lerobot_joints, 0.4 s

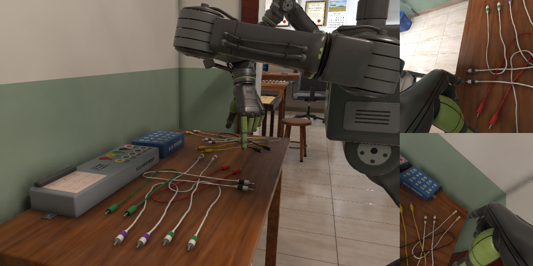R joints 88 85 -43 122 91 -98 36, 360 -366 312, 0 0 -100, 100 0 0, 72, tips 15 -12 123, 15 106 124, 6 44 74, -10 40 66, -21 39 60. L joints 101 9 -97 109 110 -99 -132, 323 11 116, 23 -18 -96, 56 -78 29, 72, tips 15 12 123, 15 -106 124, 6 -44 74, -10 -40 66, -21 -39 60. Torso joints 336. Base. Camera 133 888 333, 31 -92 -23, -95 -32 1
{"right_j1.pos": 87.8, "right_j2.pos": 84.7, "right_j3.pos": -43.4, "right_j4.pos": 122.2, "right_j5.pos": 91.2, "right_j6.pos": -98.2, "right_j7.pos": 36.2, "right_grip.pos": 75, "right_thumb_x.pos": 15.1, "right_thumb_y.pos": -12.3, "right_thumb_z.pos": 123.0, "right_index_x.pos": 15.5, "right_index_y.pos": 105.5, "right_index_z.pos": 123.8, "right_middle_x.pos": 6.1, "right_middle_y.pos": 43.7, "right_middle_z.pos": 74.3, "right_ring_x.pos": -9.9, "right_ring_y.pos": 40.2, "right_ring_z.pos": 66.2, "right_little_x.pos": -21.0, "right_little_y.pos": 39.4, "right_little_z.pos": 59.9, "left_j1.pos": 100.8, "left_j2.pos": 8.7, "left_j3.pos": -96.8, "left_j4.pos": 109.4, "left_j5.pos": 110.2, "left_j6.pos": -98.9, "left_j7.pos": -132.3, "left_grip.pos": 75, "left_thumb_x.pos": 15.1, "left_thumb_y.pos": 12.3, "left_thumb_z.pos": 123.0, "left_index_x.pos": 15.4, "left_index_y.pos": -105.6, "left_index_z.pos": 123.8, "left_middle_x.pos": 6.1, "left_middle_y.pos": -43.6, "left_middle_z.pos": 74.3, "left_ring_x.pos": -10.0, "left_ring_y.pos": -40.3, "left_ring_z.pos": 66.5, "left_little_x.pos": -21.0, "left_little_y.pos": -39.4, "left_little_z.pos": 60.0, "t1.pos": 336.1, "forward.pos": 0.0, "left.pos": 0.0, "turn_left.pos": 0.0}

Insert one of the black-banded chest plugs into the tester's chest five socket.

{"right_j1.pos": 87.9, "right_j2.pos": 84.6, "right_j3.pos": -43.3, "right_j4.pos": 122.1, "right_j5.pos": 91.2, "right_j6.pos": -98.3, "right_j7.pos": 36.2, "right_grip.pos": 74, "right_thumb_x.pos": 14.9, "right_thumb_y.pos": -12.0, "right_thumb_z.pos": 123.1, "right_index_x.pos": 15.4, "right_index_y.pos": 105.6, "right_index_z.pos": 124.0, "right_middle_x.pos": 6.1, "right_middle_y.pos": 43.5, "right_middle_z.pos": 74.8, "right_ring_x.pos": -10.0, "right_ring_y.pos": 40.2, "right_ring_z.pos": 66.1, "right_little_x.pos": -20.6, "right_little_y.pos": 39.2, "right_little_z.pos": 60.2, "left_j1.pos": 103.1, "left_j2.pos": 7.5, "left_j3.pos": -99.0, "left_j4.pos": 110.9, "left_j5.pos": 118.1, "left_j6.pos": -107.5, "left_j7.pos": -137.6, "left_grip.pos": 74, "left_thumb_x.pos": 15.0, "left_thumb_y.pos": 12.0, "left_thumb_z.pos": 123.1, "left_index_x.pos": 15.7, "left_index_y.pos": -105.7, "left_index_z.pos": 124.2, "left_middle_x.pos": 6.1, "left_middle_y.pos": -43.6, "left_middle_z.pos": 74.2, "left_ring_x.pos": -10.1, "left_ring_y.pos": -40.3, "left_ring_z.pos": 66.4, "left_little_x.pos": -21.5, "left_little_y.pos": -38.6, "left_little_z.pos": 60.4, "t1.pos": 335.3, "forward.pos": -0.2, "left.pos": 0.2, "turn_left.pos": 0.0}
